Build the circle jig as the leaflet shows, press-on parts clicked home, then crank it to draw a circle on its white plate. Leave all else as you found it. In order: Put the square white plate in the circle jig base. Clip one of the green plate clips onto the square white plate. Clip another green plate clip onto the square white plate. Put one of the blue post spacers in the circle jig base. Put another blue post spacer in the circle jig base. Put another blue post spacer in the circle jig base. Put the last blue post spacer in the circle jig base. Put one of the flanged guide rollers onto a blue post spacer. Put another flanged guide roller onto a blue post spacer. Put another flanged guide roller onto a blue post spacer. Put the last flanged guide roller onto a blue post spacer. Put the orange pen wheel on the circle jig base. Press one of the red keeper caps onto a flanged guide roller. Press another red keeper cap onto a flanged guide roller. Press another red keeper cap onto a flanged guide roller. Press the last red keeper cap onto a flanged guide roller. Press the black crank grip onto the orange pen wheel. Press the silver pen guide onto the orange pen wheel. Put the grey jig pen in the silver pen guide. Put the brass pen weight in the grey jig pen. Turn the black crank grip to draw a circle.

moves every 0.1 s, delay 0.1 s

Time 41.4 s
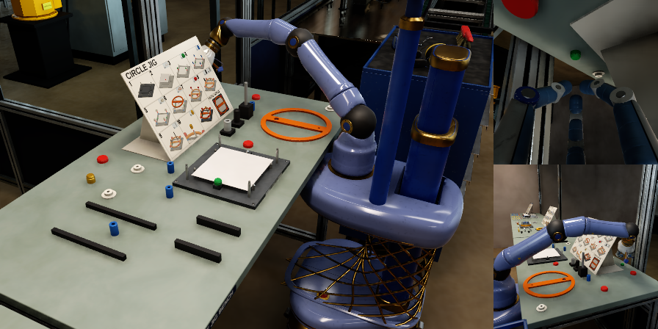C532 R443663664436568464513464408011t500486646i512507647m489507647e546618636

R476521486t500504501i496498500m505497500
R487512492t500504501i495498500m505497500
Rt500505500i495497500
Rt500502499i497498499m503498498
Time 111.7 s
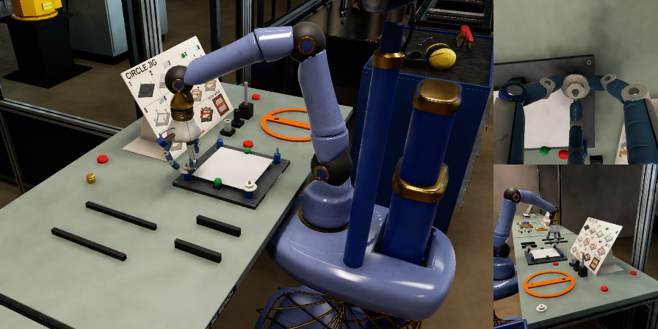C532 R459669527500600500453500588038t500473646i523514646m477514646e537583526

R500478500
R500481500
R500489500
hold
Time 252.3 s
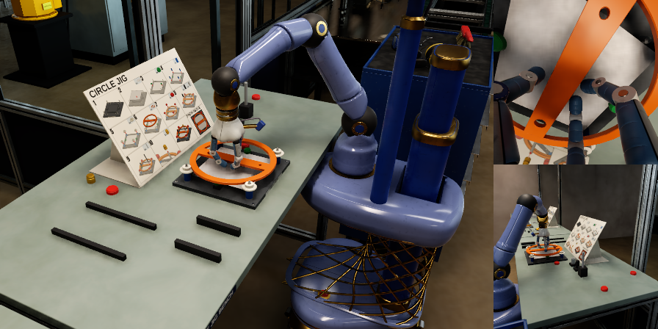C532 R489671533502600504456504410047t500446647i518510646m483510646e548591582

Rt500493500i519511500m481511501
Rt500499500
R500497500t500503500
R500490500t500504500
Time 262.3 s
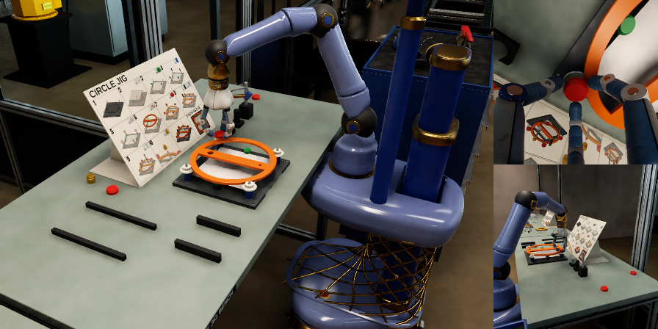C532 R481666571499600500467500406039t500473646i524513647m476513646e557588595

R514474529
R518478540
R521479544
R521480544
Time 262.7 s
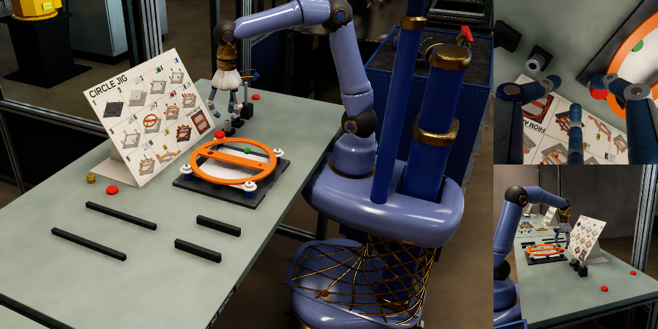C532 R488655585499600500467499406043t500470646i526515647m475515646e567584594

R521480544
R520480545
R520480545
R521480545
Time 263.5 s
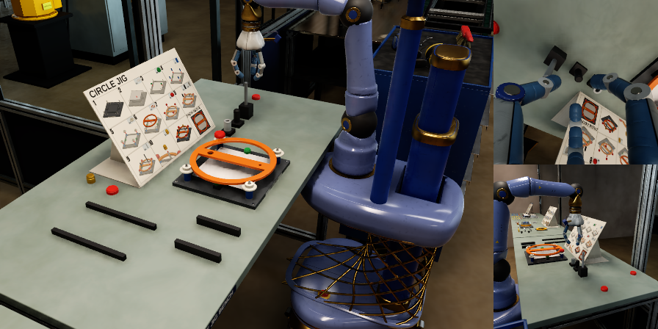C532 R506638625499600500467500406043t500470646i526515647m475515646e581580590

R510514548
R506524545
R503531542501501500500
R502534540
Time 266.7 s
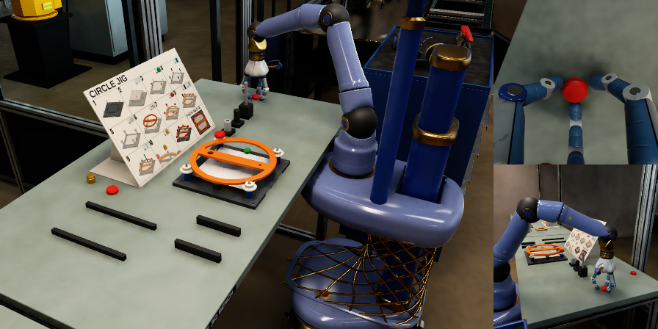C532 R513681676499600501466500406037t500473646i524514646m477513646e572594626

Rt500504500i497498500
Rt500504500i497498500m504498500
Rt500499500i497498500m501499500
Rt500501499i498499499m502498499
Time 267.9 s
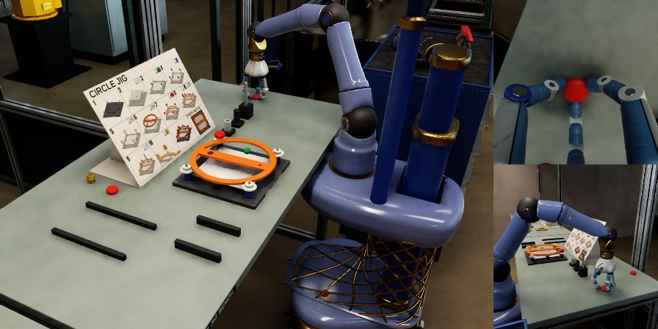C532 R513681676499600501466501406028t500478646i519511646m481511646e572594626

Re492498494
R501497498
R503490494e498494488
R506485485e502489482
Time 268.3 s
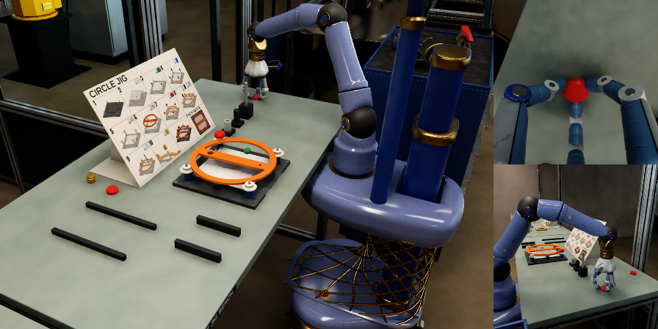C532 R513681676500600501466500406028t500478646i519511645m481511646e571593623

R509485473
R514487463
R517487456
R518487452499500499500
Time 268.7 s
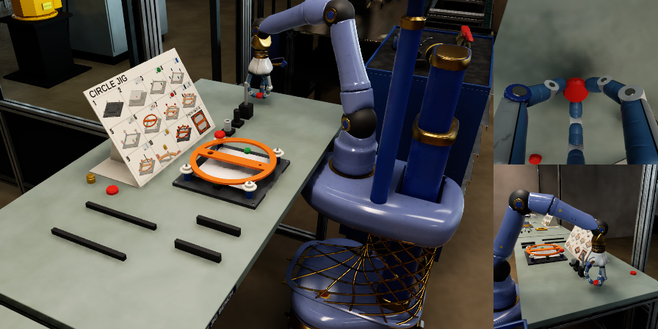C532 R516676667499600501466501406028t500478646i519511645m481511646e574587612

R518487452
R518486452
R518486451
R518487451
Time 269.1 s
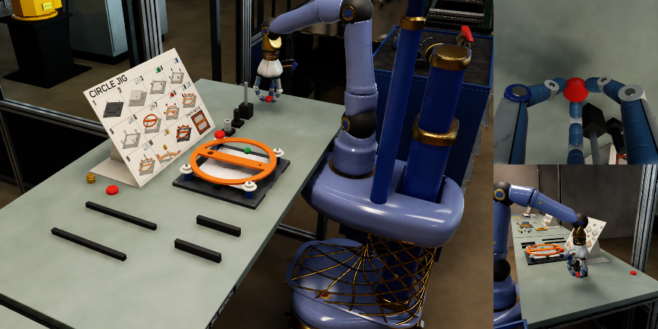C532 R525669643499600501466501406028t500478646i519511645m481511646e583580592

R518487451
R518487451
R515488450
R511490449
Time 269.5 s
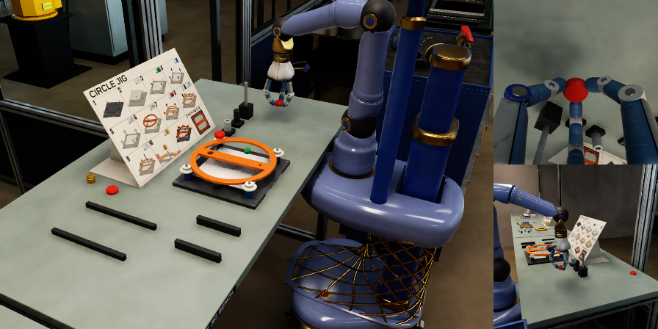C532 R531664624499600501466501406028t500478646i519511645m481511646e593580571

R505493447
R500496447e522507482
R495499447499499499500e520504496
R491501447e515502501
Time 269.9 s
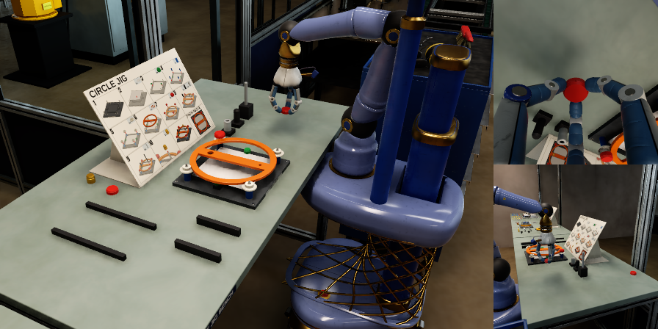C532 R535661599499600501466501406028t500478646i519511645m481511646e604583557

R489502447e508502500
R489502447e503501498
R489503447e499500499
R489503449
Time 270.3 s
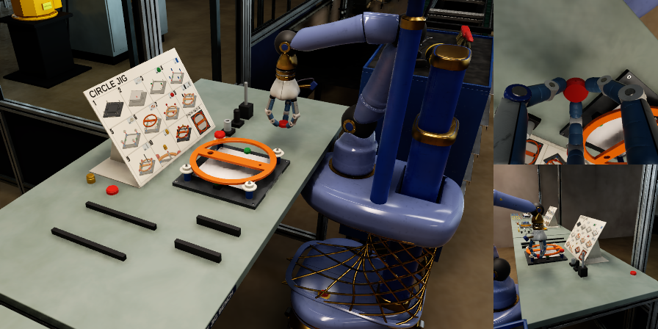C532 R531662575500600502467502406028t500478646i519511645m481511646e608584556

R489502453e493495512
R491501459e490494515
R493501466
R495501476
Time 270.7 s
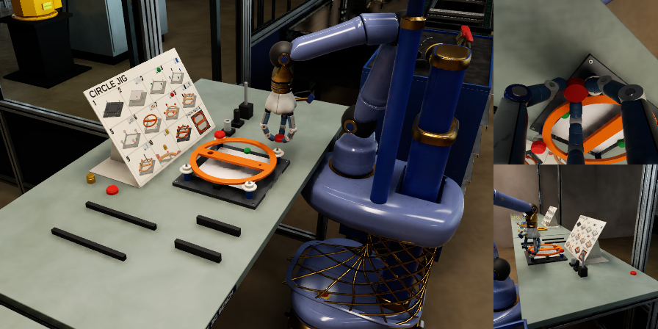C532 R526663555500600502467501406028t500478646i519511645m481511646e605583559

R497500488t500510496i489494495m512491494
hold
hold
hold
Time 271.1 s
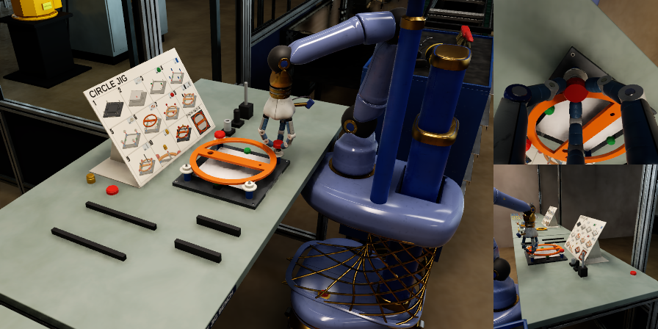C532 R525663549500600501467501406028t500478646i519511645m481511646e603582561

hold
R499501500
R499503500
R500504501
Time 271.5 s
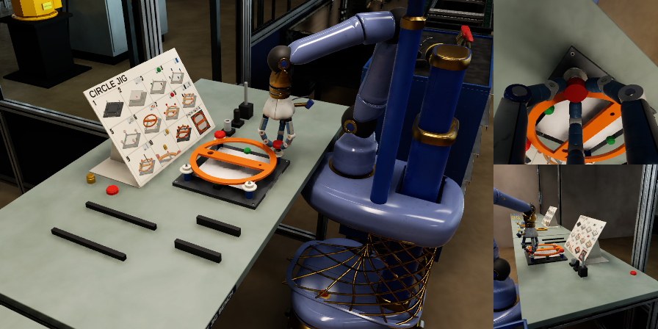C532 R524664549500600500467500406028t500478646i519511645m481510646e603582561

R500504501
R500504500i490493496m512492494
R500504500
hold
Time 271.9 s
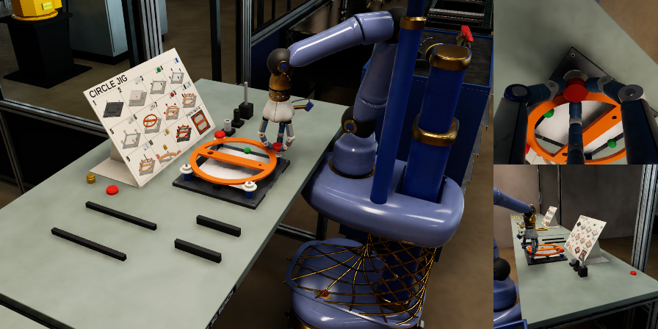C532 R524666549500600500467500406028t500478646i519511646m481510646e602582561

R500501500
hold
hold
R500501500t500512494i487492493m515491492
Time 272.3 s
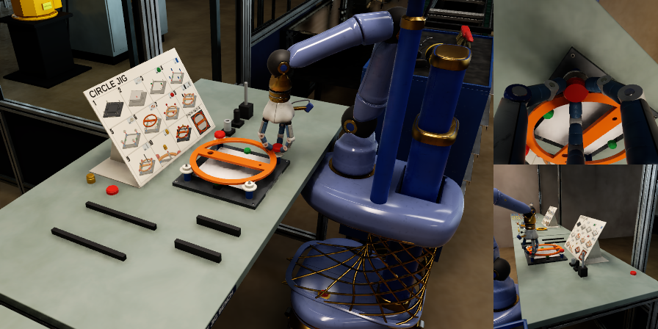C532 R524666549500600500467500406028t500478646i519511646m481511646e602582561

R500504500t500517492i481488489m520488488
R500505500m520487488
R500506500i481488489m520487488
Rt500517492
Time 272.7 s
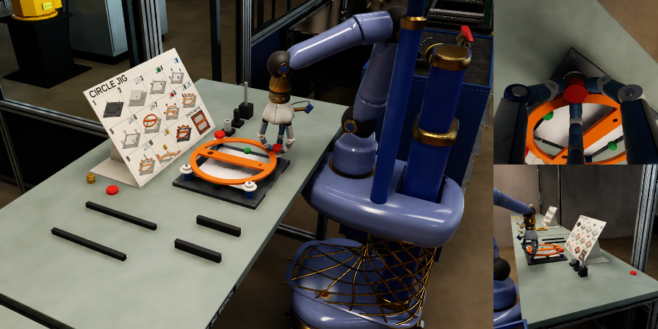C532 R524667549500600500467500406027t500478646i519510645m482510645e602582562

hold
hold
R500501500t500514494i485491493m516490492
R500499500t500511496i488493495m513491494
R500499500t500509496i491494496m510493495
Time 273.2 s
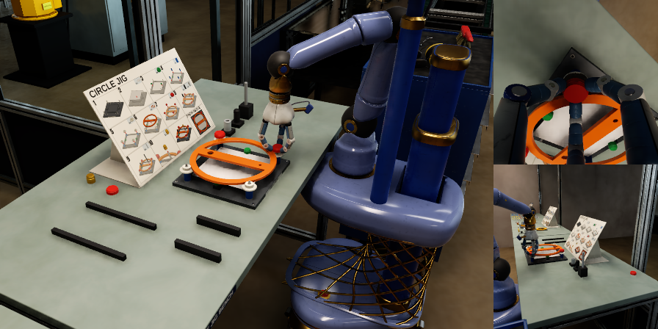C532 R524667549500600500467500406027t500478646i519510645m482510645e601582562

R500498500t500508497i492495497m509493496
Rt500507497i493496497m508494496
Ri494497498m507494497
Rt500506498i495497498m506495497
hold
Rt500504499i496498499m504496498
Rt500502499i499499499m502499499
Rt500500499i501500500m499500500
Rt500499500i501501500m499501500
Rt500498500i501501500m498501500
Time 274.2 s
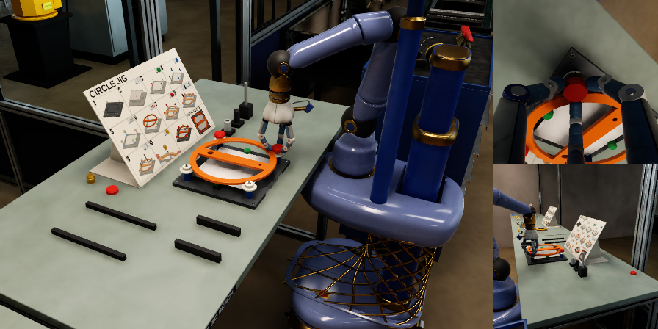C532 R524667549500600500467500406031t500476646i521511646m480512646e602582562

Rt500498500i502501500m498501500
hold
Ri502501500m498501500
R499498502t500502500i498499500m502499500
R496489508501501501500t500504500i496498500m504498500
R491480517501502502500
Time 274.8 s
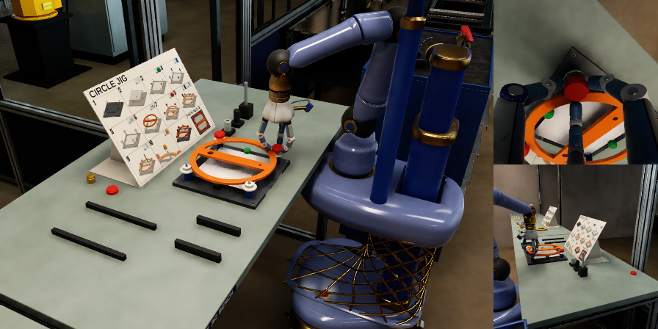C532 R524666549500600500467500406034t500475646i522512646m479512646e602582562

R483482529501504503500t500504500i500501500m504498500
R477489539502506503500t500504500m504497500e489498504
R475492543502506504500t500504500m504497500
R476492543502506505500t500504500m504497500
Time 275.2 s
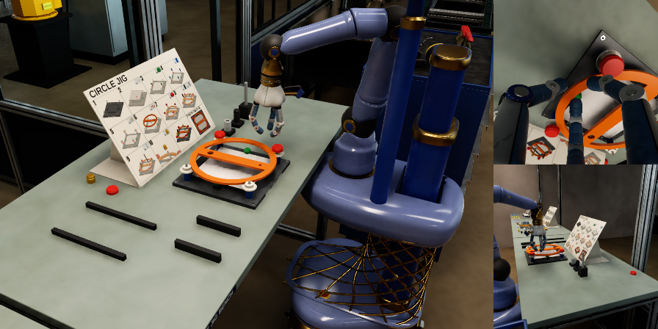C532 R516659563495600502460500408027t500480646i522513647m483510647e600581563

R476492544502506505500t500504500m504498500
R475491544503506505500t500504500m504498500
R475491544503506505500t500504500m504498500
R475492544502506506500t500504500m504498500
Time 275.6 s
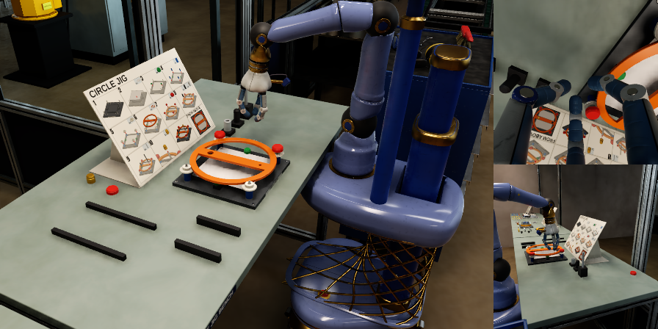C532 R505655583489599506452500412021t500485646i522513647m488507647e593580569

R475492544502506506500t500504501m504497500
R475492544502506505500t500504501m505497500
R475493544502506506500t500504500m505497500
R474495544502506506500t500506500m505497500
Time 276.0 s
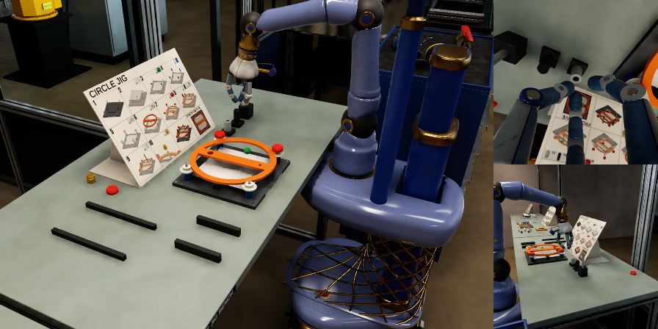C532 R494651603482598509445498417014t500490647i522513647m492504647e585579580

R475498544501506506500t500503499i499499499m501499499
R474503544501506506500t500505498i494496498m506497497
R475508544502506506500t500504499i498499500m502498499
R475511543502506506500i497498501
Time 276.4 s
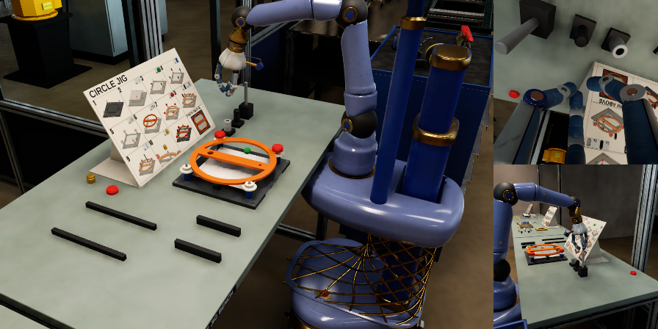C532 R483651623476596512438494422009t500493647i520511646m495504647e578581592

R475513542501506506500i498499501e483511531
R475515542501505506500i496498500e483513531
R475516542501505507500i495497500e483514528
R476515542501506507500i496497500
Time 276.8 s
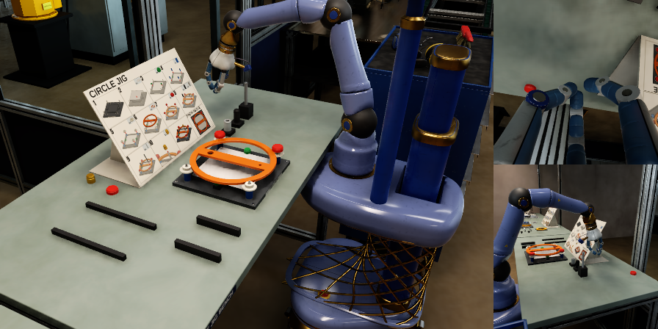C532 R473657642470594515432490427007t500493648i517510647m494505648e569586606

R476515542501506506500i496497500
R475516542501506506500i495497500
R475516542500506507500i495498500
R476515542500505507500i495498500
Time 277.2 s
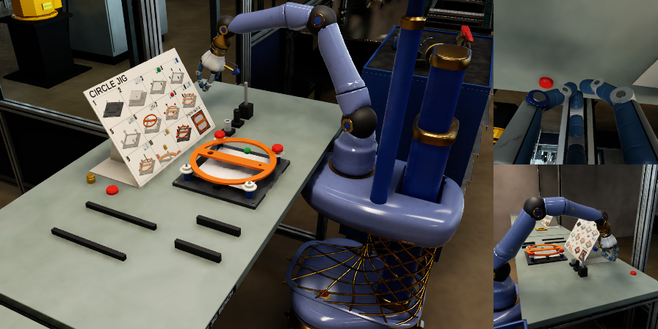C532 R462664661463591518427484434003t500493648i512507647m494505648e561594618

R476515540501505506500i495497500
R476514537501505506500i495497500
R480512533500505506500i495497500
R484510527500504505500t500505498i496498498m505496497
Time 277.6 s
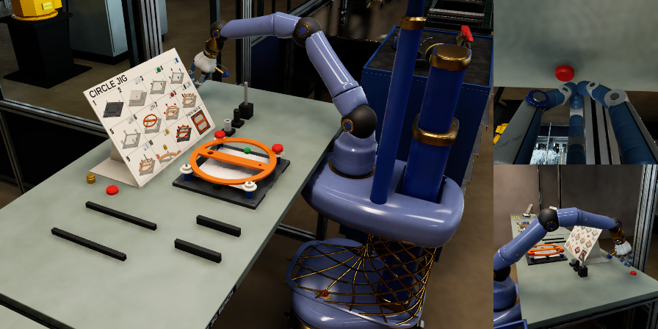C532 R452670678458588521423478440000t500493648i508505648m494505648e552606628

R490505515t500506497i495497496m507495496
hold
R500499500
Ri495497497
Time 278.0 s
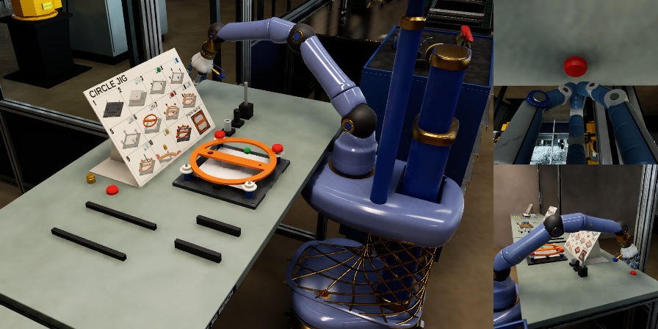C532 R449672684456587522423475442000t500494647i508505647m494505648e548612631

R500501500
R500503500
R500506500500500501500t500505497m506496496
R501507499
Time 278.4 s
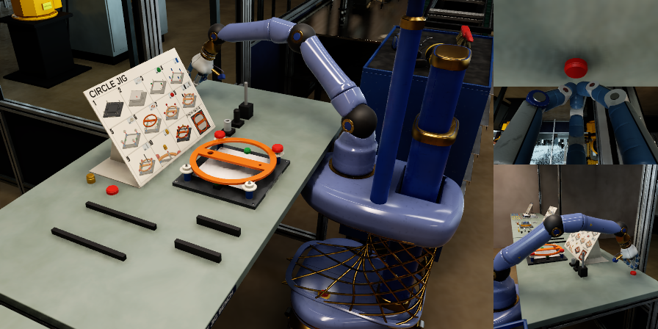C532 R449674684455587522423475442000t500494647i508505647m495505648e548612632

R501507499t500504497
R500507500
R500507500
Rm505496497
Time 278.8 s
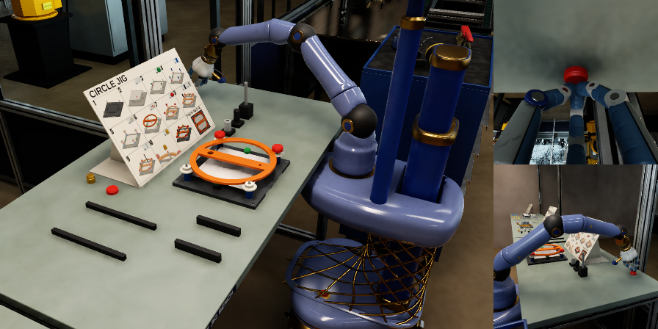C532 R449677684455586522423475442000t500493647i508504647m495505647e549612632

Rt500506498i493496497m507495496
Rt500508496i491494495m510493494
hold
R500502499t500508496
R504502496
R509502493i491495495m510492494
R514503490
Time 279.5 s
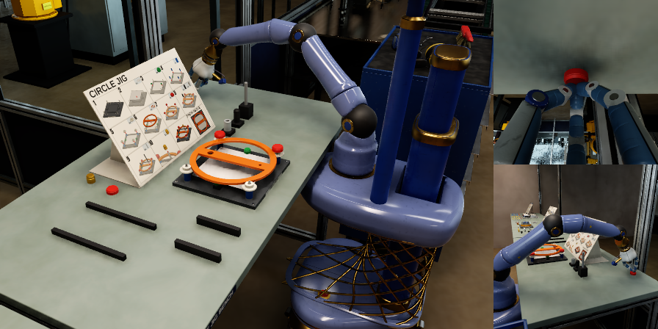C532 R450677683454586522423475441000t500494647i507504647m495505647e549611632

R518502488t500508497
R520502486
R522502486t500508496
R523503485m511492493
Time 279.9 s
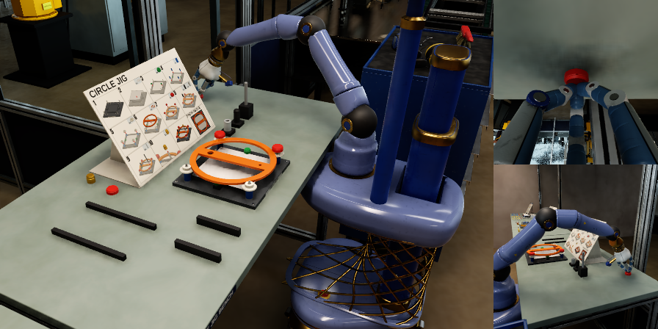C532 R457677678454586523423474441000t500495647i507505647m495505648e556603628

R523503485
R521502485
R520502486
R517502488
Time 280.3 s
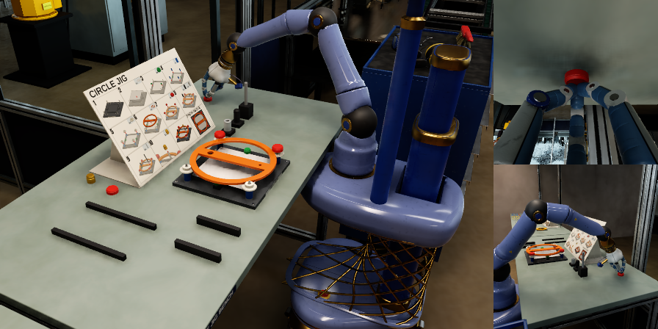C532 R465677672454586523423474441000t500495647i507505647m495506648e563596623

R514502490
R508502494
R503502498
hold
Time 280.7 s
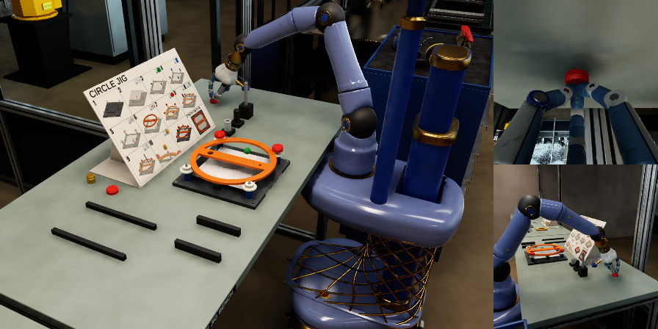C532 R472677667454586523423474441000t500495647i507505647m495505648e568592620

hold
R500493500499500497500t500504497i494495495m508493494
R499485500497500493500t500492500i504501499m497500498
R497487501494499486500t500485499i515508499m484507499
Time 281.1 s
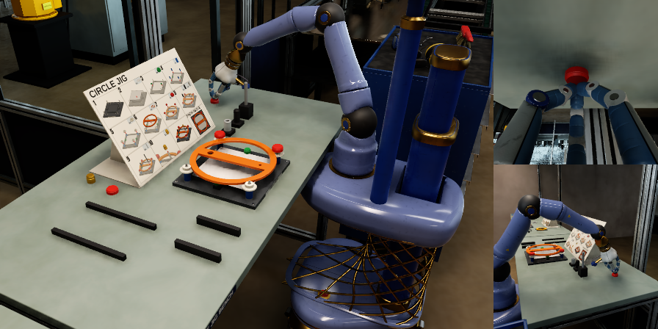C532 R472675667457588521422476442000t500494647i507504647m495505647e567592620

R497494501491499481500t500481500i518511501m480510500
R497498501490500479500t500481500i516509501
R497498502491500480500
R497500501492499483500
